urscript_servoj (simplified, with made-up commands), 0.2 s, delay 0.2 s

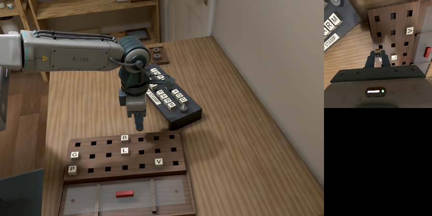R joints -111 -66 -113 87 -63 71 24, 559 -301 89, 0 -1 -100, -27 -96 1, 19. Torso joints 557. Camera 449 -896 697, 21 70 -68, 95 -31 -2
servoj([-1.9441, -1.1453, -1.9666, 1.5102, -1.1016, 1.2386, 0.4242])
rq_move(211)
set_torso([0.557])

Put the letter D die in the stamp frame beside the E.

servoj([-2.1138, -1.0620, -2.0049, 1.5614, -1.0139, 1.2061, 0.9950])
rq_move(234)
